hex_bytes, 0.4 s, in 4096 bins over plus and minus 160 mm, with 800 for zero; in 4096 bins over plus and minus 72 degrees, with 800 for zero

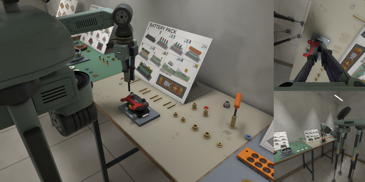R -58 417 804, 0 100 0, 52 0 85, 9. Base. Camera 572, -3 52 86, 100 5 0

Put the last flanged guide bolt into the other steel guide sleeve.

7BF80080A7F2801800FFF800800800
